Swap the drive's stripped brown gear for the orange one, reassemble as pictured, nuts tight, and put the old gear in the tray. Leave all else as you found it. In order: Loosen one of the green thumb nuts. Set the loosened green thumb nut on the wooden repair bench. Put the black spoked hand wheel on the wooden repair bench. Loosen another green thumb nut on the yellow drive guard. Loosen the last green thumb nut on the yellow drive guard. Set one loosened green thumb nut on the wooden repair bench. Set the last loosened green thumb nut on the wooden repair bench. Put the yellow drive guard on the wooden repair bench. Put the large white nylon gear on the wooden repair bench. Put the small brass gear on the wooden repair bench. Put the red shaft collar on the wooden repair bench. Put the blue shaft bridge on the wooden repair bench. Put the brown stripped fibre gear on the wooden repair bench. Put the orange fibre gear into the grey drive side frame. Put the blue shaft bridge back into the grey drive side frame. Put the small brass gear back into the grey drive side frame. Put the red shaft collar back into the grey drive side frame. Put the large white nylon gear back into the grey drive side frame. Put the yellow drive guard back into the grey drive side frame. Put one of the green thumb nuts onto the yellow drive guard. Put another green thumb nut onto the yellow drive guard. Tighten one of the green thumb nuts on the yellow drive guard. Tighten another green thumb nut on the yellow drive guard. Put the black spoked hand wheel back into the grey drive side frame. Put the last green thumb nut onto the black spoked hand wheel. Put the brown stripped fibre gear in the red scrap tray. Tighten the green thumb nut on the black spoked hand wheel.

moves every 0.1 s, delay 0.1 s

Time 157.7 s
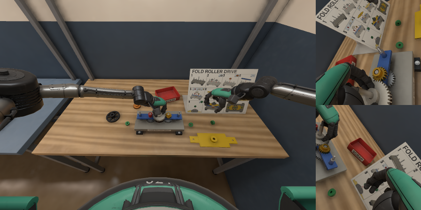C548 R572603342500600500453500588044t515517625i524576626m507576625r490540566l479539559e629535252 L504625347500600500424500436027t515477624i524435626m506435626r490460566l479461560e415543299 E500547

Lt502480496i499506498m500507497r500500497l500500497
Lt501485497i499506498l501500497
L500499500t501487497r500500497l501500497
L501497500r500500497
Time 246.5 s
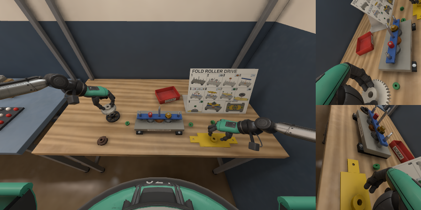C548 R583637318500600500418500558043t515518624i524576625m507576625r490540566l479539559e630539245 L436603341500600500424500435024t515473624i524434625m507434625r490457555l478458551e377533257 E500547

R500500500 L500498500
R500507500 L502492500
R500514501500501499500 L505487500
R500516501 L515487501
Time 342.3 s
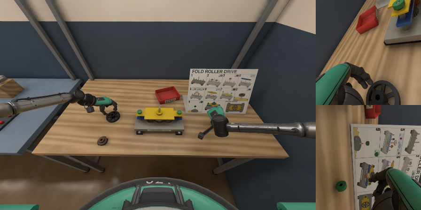C548 R591628341574565521473500596067t515492624i517603625m505545585r490540566l479539560e620545271 L423637359500600500429500429040t515481624i524425625m507426626r490460566l479461560e387546274 E500547

Rm500500495
Rt500502501i500498501m500500496
R500503501500501499500t500508502i500492501 L500506500
R499508503t500512502i500488501 L500513500
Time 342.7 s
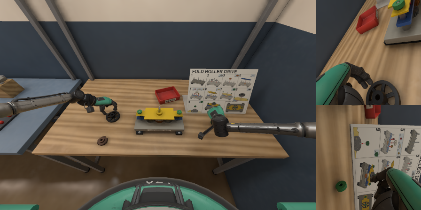C548 R591628341574565521473500596070t515488623i515603625m506543576r490540566l479539560e620545271 L423637359500600500429500429040t515481624i524425625m507426626r490460566l479461560e387546274 E500547

R499510504t500513501i500488500 L501516499
R499510504t500510500i499490499 L501514500
R500509503i499490500 L500511500
R500509503t500504498i500489500 L500508499
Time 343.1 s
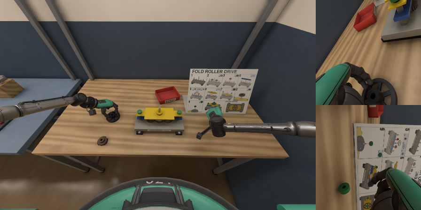C548 R591631343574564520474500597048t515503626i515588626m506543575r490540566l479539560e618547274 L424642359500600500429500429040t515481624i524425625m507426626r490460566l479461560e389549275 E500547

R500508503500501500500t500508499i500489500 L500504499500500499500
R499508503t500511500i500495500 L500502500
R499507503t500512500i500496500
R500507502t500503500i500495499
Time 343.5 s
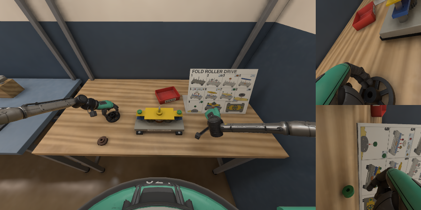C548 R591635344575564519475500597034t515510624i515576625m506543575r490540566l479539560e616549276 L423645359500600500429500429040t515481624i524425625m507426626r490460566l479461560e389551276 E500547

R500506502t501511499i502484497m500500498r500501498l500501498
R499506502t500501500i500499500m500501500r500501500l501500500
R499505502t500505500i500498500m500501500
R500505502t500499500i499508501r500500501l500500501
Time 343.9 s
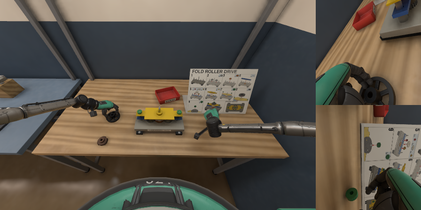C548 R591638345575564519475500597019t515520624i516566624m506543573r490541565l479539558e615550277 L424645359500600500429500429040t515481624i524425625m507426626r490460566l479461560e389551276 E500547

R500504502500501500500
R500504502t500499500
hold
hold
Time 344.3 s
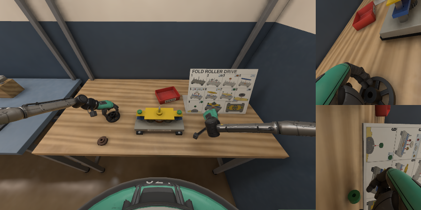C548 R591640346575564518476500597024t515519624i515573625m506544574r490541566l478539559e614552278 L424645359500600500429500429040t515481624i524425625m507426626r490460566l479461560e389551276 E500547

hold
R500505499 Lt500495500i500505500m500506500
R500511499500499501500e496503504
R500512499 Lt500495500i500505500m500506500
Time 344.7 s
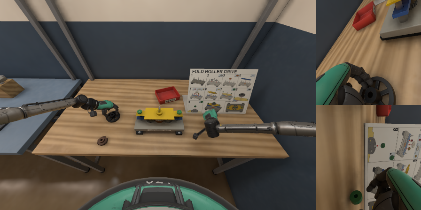C548 R591642346575564518476500597025t515519624i515574625m506544574r490541566l478539559e613552278 L423645359500600500429500429036t515479624i524428626m507428626r490460566l479461560e389551276 E500547

R500510500 Lt500496500i500505500m500506500
R500508500 Lt500496500i500505500m500506500
R500506500 Lt500499500i500505500m500506500
Lt500498500i500501500m500502499
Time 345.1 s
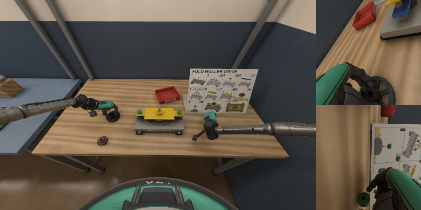C548 R591646346574564519475500597025t515519624i515574625m506544574r490541566l478539559e612554280 L424645359500600500429500429027t515476625i524433626m507434626r490460566l479461560e389551276 E500547

Lt500491498i500503499m500504498r500500499l500500499
Lt501483496i499505498m499506497r500500497l500500497
Lt502480494i499508497m499508496l501500497
L500498500t502482495m499509496r500500497
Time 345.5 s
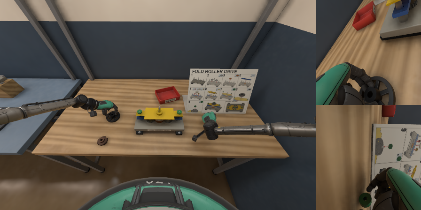C548 R591646346574565519475500597025t515519624i515574625m506544574r490541566l478539559e612554280 L423645359500600500429500429025t515474624i524434625m506435626r490460564l479461558e389551276 E500547

L500496500t501482495i499509498m500510496r500500497l501499497e500494503
L500491500e498491501
L501487499r500500497
L500482499r500500497l500500498
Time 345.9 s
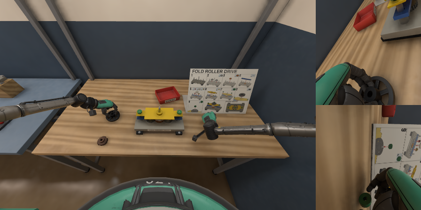C548 R591646346574565519475500597025t515519624i515574625m506544574r490541566l478539559e612554280 L424642359500600500429500429024t515474624i524434625m506435625r490460561l479460555e389549276 E500547

L500478500
L499485500r500499497l500500498
hold
L500499500
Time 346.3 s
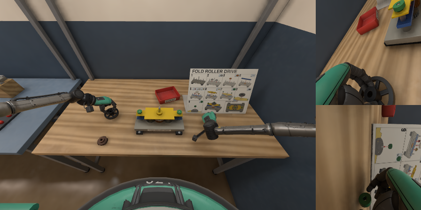C548 R591646346574565519475500597025t515519624i515574625m506544574r490541566l478539559e612554280 L424636359500600500429500429024t515474624i524434625m506435625r490460558l479460553e387545274 E500547

Lt502482495r499499499l500499499
hold
Rt500503500i500498500 L500498500
Rt500505500i500496500 L501491499500501500500r500499499l500499499
L504483499
Rt500504500i500496500 L513478498500501500500
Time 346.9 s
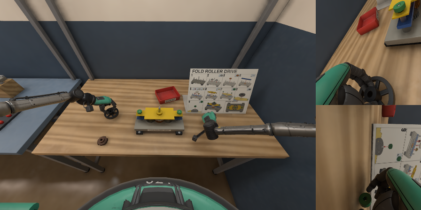C548 R591646346574565519475500597022t515521624i515572625m506544574r490541566l478539559e612554280 L424634359500600500429500430024t515474624i524434625m506435625r490459557l478459551e386544274 E500547

R500500500500499500500t500504500i500496500 L524475496500502500500
L533473495499503500500
R501500499501500500500t500503500i500496500 L540472494499503500500e502482505
Rt500504500i500496500 L545471493499503500500e505481509
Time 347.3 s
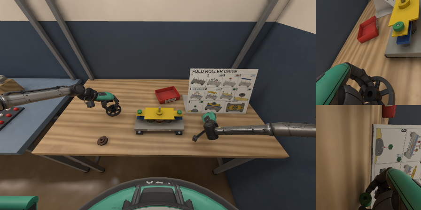C548 R591646346574564520474500597015t515526624i515568625m506544574r490541566l478539559e612554280 L433625357501600500427500432024t515474624i524434625m506435625r490458556l478458551e385539273 E500547

R500500500499500500500t500501500i500501500 L548470492499503499500e506481509
R500499500499500500500t500505499i500495499m500500499 L549470492500503499500
Rt501511497i502488497m500500497r500500497l501500497 L550471492500503500500
R500499500t501516495i502483495 L551475491499503500500
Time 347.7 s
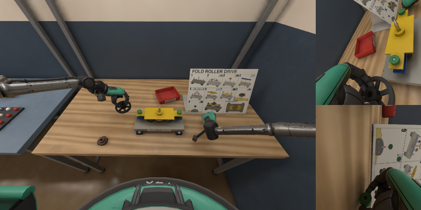C548 R591646346574564519474500597013t515527624i515568625m506544574r490541566l478539559e612554280 L452612354501600499424501435024t515474624i524434625m506435625r490458556l478458551e388532278 E500547

R500496500m500500497 L553479492499503499500e518486521
R500491500t501516495i502484495m500500497r500500497l501500498 L553481492499503499500e522485521
R500487500m500500497l501500498 L553482491500503499500e524485521
R501482500m500500497r500500497l500500498 L549485492500503499500
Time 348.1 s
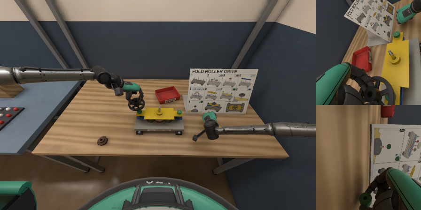C548 R591644346574565519475500597011t515529624i515566625m506544570r490541563l479539556e612553279 L474603351502600498421500438024t515474624i524434625m506435625r490458556l478458551e396526286 E500547

R500479500m500500497r500500497l500500498 L545488492500503499500
R500486499 L539494493
Rt502515496m500500497r500501497l500501498 L535497494500502499500
L529498496e520497512
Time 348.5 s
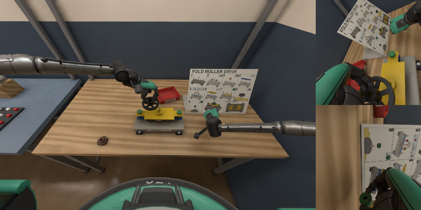C548 R591638346574565520474500597011t515529624i515566625m506544567r490540559l479539554e615550277 L494599348502600498419501441024t515474624i524434625m506435625r490458556l478458551e405522294 E500547

Rm500500497l500501498 L523499497500501500500i498510497m500509497r500499500e517494509
Rm500501498r499501498 L513499498e510496505
hold
hold
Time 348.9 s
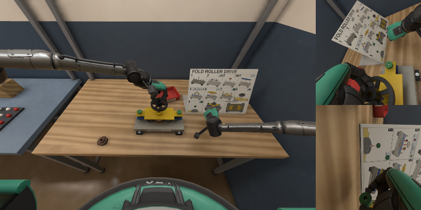C548 R591638346574565519475500597011t515529624i515566625m506544563r490541557l479540552e615550277 L503598347502600497418500442024t515474624i524434625m507435626r490457556l478458551e412521297 E500547

Ri502484495r500501499l500501499
hold
hold
L501503499501500500500
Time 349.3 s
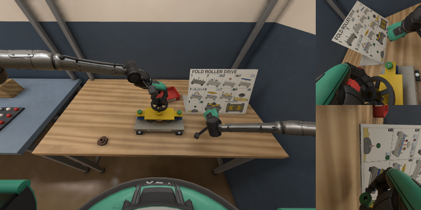C548 R591638346574564519475500597012t515529624i515566625m506545563r490542556l478541551e615550277 L503599347503600498418501442024t515474624i524434625m507435626r490457556l478458551e412521298 E500547

L500506499
L500508499502500500500
L500507500
L501508499
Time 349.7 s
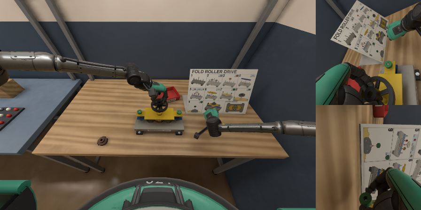C548 R591638346574565519475500597012t515529624i515566625m506545563r490543556l478542550e615550277 L503601347502600499418502442024t515474624i524434625m507435626r490457556l478458551e413522298 E500547

L500509500
L500510500
L500510500
L500508499
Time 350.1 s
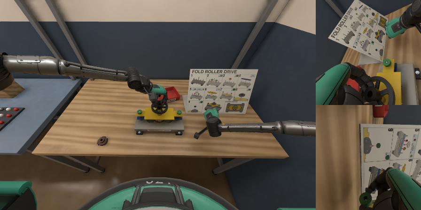C548 R591638346574565519475500597012t515529624i515566625m506545563r490543556l478542550e615550277 L504605347503600500418502442024t515474624i524434625m507435626r490457556l478458551e413524298 E500547

L500505500
L500503500
L500504500
L500504500
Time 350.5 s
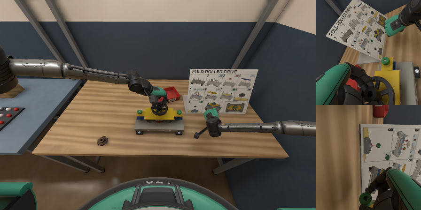C548 R591638346574565519475500597012t515529624i515566625m506545563r490543556l478542550e615550277 L504608347503600500418502442024t515474624i524434625m507435626r490457556l478458551e414525299 E500547

L500504500
hold
hold
hold
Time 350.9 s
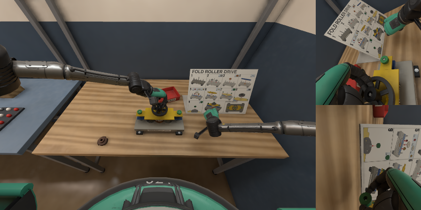C548 R591638346574565519475500597012t515529624i515566625m506545563r490543556l478542550e615550277 L504609347503600500418502442024t515474624i524434625m507435626r490457556l478458551e414526299 E500547

L500506500
L500512500
L500512499e503505502
L500508499e504500502
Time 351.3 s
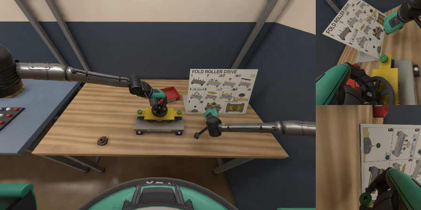C548 R591638346574565519475500597012t515529624i515566625m506545563r490543556l478542550e615550277 L504612347502600500418502442024t515474624i524434625m507435626r490457556l478458551e414528300 E500547

L500504500e502500501
L500501500
hold
hold
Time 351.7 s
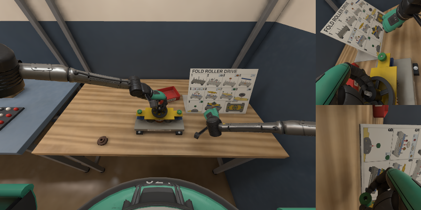C548 R591637346574565519475500597012t515529624i515566625m506545563r490543556l478542550e615550277 L504613347503600500418502442024t515474624i524435625m507435626r490457556l478458551e415528300 E500547

R500492501 L500501500500501500500t502486497i499507498m500507498
R500482501500500501500 Lt501495499i500502499m500502499
R496474501499501506500e510485490 L500501500500500500500t500501500i500499500m500499500
R491472500498502512500e512482487 L500501499500499500500i500499500m500498500
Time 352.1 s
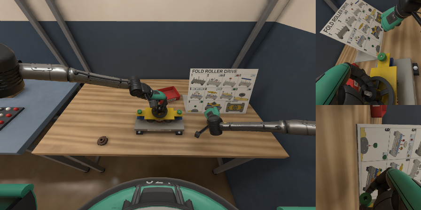C548 R591634346574565519474500597012t515529624i515566625m506545563r490543556l478542550e617548276 L504613347503600500418502443025t516474624i524434625m507435626r490457556l478458551e415528300 E500547

R481475501498502516500e509485490 Lt500502500i500498500m500498500
R471480501497502518500e505490495 L500500500500501500500t500502500i500498500m500498500
R465482501497502519500e502493499 L500492500t500505500i500494500m500493500r500501501l500501501
R463483501497502520500e500494501 L499483500500500500500m500492499r500503503
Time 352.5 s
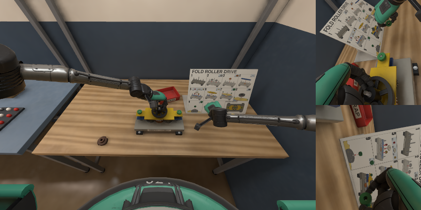C548 R583625346559579516477498597012t515529624i515566625m506545563r490543556l478542550e620543272 L504614347502600500418502443029t515476624i524432625m507432626r490457556l478458551e415528300 E500547

R464484501497502520500 L498475500500498500500t500503500m500495500r500502506l501502505
R464484501497502519500 L495471498500498500500r500501506l501501503
R464485500497502519500 L482477493500497500500r500500503l501501506
R464485501497502519500 L467486487500496501500r500500502
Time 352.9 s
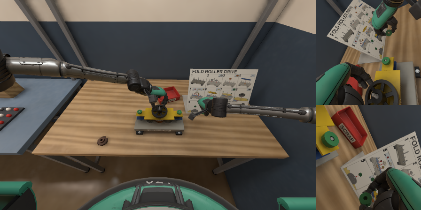C548 R566618346535593511480496598012t515529624i515566625m506545563r490543556l478542550e620541273 L503605346503600500419502442039t515480624i524427625m507426626r490460561l479460555e413523298 E500547

R464484501497502519500 L455498484500495501500r500500502l500501504e464495474
R463484501497502519500 L451506482500495500500l500500502
R463485501497502520500e497497506 L452513481499495500500r500500502e461513468
R464486501497502520500e496498506 L453517481499495501500r500500502e464520463
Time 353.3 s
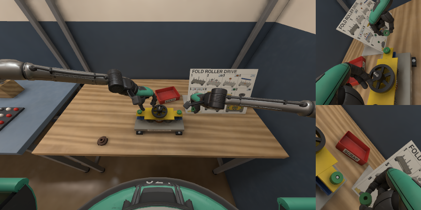C548 R550612346508600506484495599012t515529624i515566625m506545563r490543556l478542550e619540274 L486603340502600501423502436039t515481624i524427625m507426626r490460564l479461559e398522287 E500547

R465486501497502519500e496500506 L452519482499495501500
R465486501497502519500e496502506 L453519482499494501500e471520458
R465486500497502519500e495503506 L454522482500495501500e474521458
R465487500497502520500e495505506 L455524483500495501500e479520458
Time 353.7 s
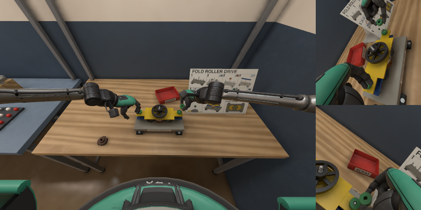C548 R534606347480598502488496599012t515529624i515566625m506545563r490543556l478542550e617540277 L466610332502600500428502430039t515481624i524427625m507426626r490460566l479461559e384530271 E500547

R464488501498502520500e495507506 L455525484500495501500
R465491501498502519500e492509508 L456526483499495500500
R466494500498502517500 L458525484499495500500
R469498500498502516500 L459525484500495501500
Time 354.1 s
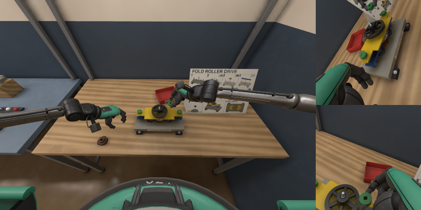C548 R518601347454589499492497600012t515529624i515566625m506545563r490543556l478542550e614543280 L447620325501600500434501425039t515481624i524427625m507426626r490460566l479461559e376536254 E500547

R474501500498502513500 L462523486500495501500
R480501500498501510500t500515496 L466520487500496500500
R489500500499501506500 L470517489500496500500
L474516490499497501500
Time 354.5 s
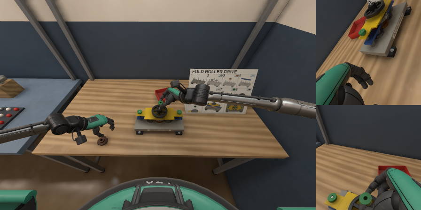C548 R506600347438578497494499600012t515529624i515566625m506545563r490543556l478542550e611548283 L432630319501600500439501421039t515481624i524427625m507426626r490460566l479461559e374538242 E500547

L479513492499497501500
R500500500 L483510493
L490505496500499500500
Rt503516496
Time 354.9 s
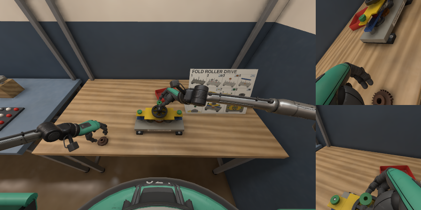C548 R505600347436577498495499600012t514529624i515566625m506545563r490543556l478542550e610549283 L422636315500600500442500418039t515481624i524427625m507426626r490460566l479461559e374538238 E500547

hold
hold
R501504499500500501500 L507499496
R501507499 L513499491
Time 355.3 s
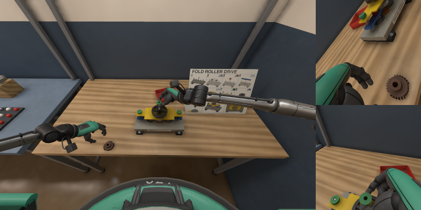C548 R505600347436577498495499600011t515529624i515566625m506545563r490543556l478542550e610549283 L421636315500600500442500418039t515481624i524427625m507426626r490460566l479461559e374538237 E500547

R502509499 L518500487
R502508499500500501500 L521500486
R501507499 L520500487
R500506499 L517500490
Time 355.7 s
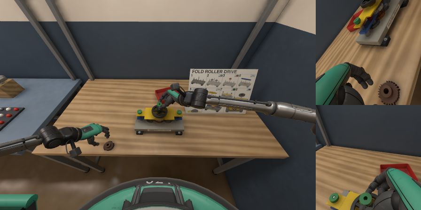C548 R505604347435576497495499600011t515529624i515566625m506545563r490543556l478542550e610551282 L428636310500600500442500418039t515481624i524427625m507426626r490460566l479461559e374539237 E500547

R500505500 L510500494
R500505500
R500506500
R500505500 L500500500
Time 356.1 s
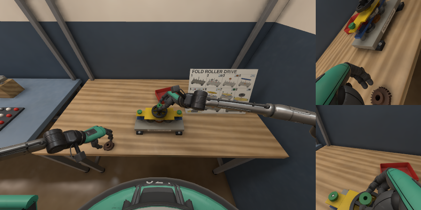C548 R505606347435576498495499600011t515529624i515566625m506545563r490543556l478542550e610552282 L433636308500600500442500418039t515481624i524427625m507426626r490460566l479461559e374539237 E500547

R500503500
hold
L500500500501500500500
R500499499
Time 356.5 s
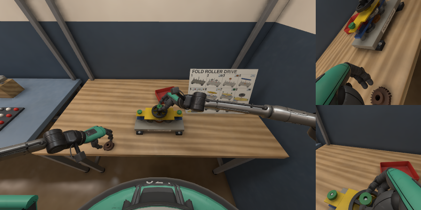C548 R505608347435576497495499600011t515529624i515566625m506545563r490543556l478542550e610553282 L433637308500600500442500418039t515481624i524427625m507426626r490460566l479461559e374539237 E500547

hold
L500500499t500499500m500501500
L500507499t500494499i499503500m500503499
L500514499t500498500i500501500m500502500
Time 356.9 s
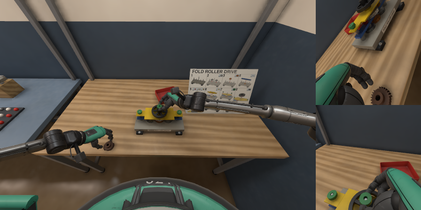C548 R505608347435576497495499600011t515529624i515566625m506545563r490543556l478542550e610553282 L433637308500600500442500418039t515480624i524427625m507426626r490460566l479461559e374539237 E500547

L500515500
L500513500
L500511500
L500508500
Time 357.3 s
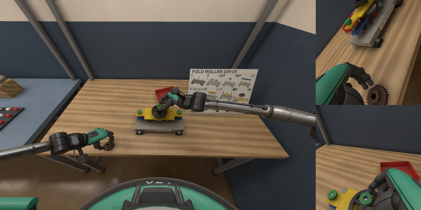C548 R505607346435576497495499600011t515529624i515566625m506545563r490543556l478542550e610553282 L433642308500600500442500418035t515478624i524428625m507428626r490460566l479461559e374540241 E500547

L500504500
hold
hold
hold
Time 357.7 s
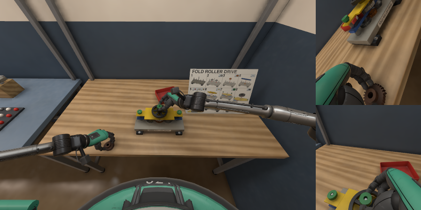C548 R505607346435576497495499600011t515529624i515566625m506545563r490543556l478542550e610553282 L433645308500600500442500418036t515478624i524428625m507428626r490460566l479461559e375540244 E500547

hold
Lt500498500i500503500m500504500
Lt500495500i500505500m500506500
Li500505500m500506500
Lt500495500i500505500m500506500
Lt500496500i500505500m500506500
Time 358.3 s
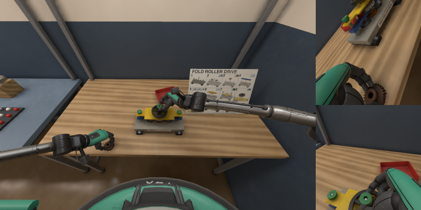C548 R505607346435576497495499600011t515529624i515566625m506545563r490543556l478542550e610553282 L433645308500600500442500418027t515475624i524432625m507433626r490460566l479461559e375540244 E500547

Lt500496500i500505500m500506499
Lt500501500i500505500m500501499
Lt500498500i500501500m500503499
Lt500491498i499503499m499505498r500500499
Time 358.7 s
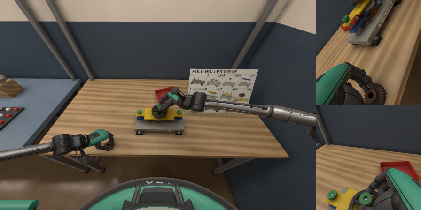C548 R505607346435576497495499600011t515529624i515566625m506545563r490543556l478542550e610553282 L433645308500600500442500418022t515474625i524437626m507437626r490460566l479461559e375540244 E500547

Lt501484496i499505498m499508497r500500497l500500497
Ll501500497
L500498500i499506498r500500497
L500496500r500500497l501499498
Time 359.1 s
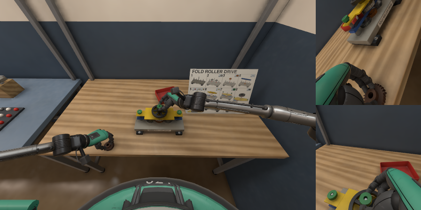C548 R505607346435576497495499600011t515529624i515566625m506545563r490543556l478542550e610553282 L433645308500600500442500418020t515472624i524437625m506437626r490460564l479461557e375540243 E500547

L500491500l500500498
L500487499r500500497l500500498
L500482499r500500497l500500498
L500479499
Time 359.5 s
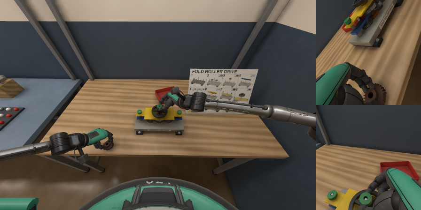C548 R505607346435576497495499600011t515529624i515566625m506545563r490543556l478542550e610553282 L433642308500600500442500418020t515472624i524437625m506437626r490460561l479460555e374539241 E500547

L500485499r500499497l500499498
hold
hold
Lr499499499l500499499
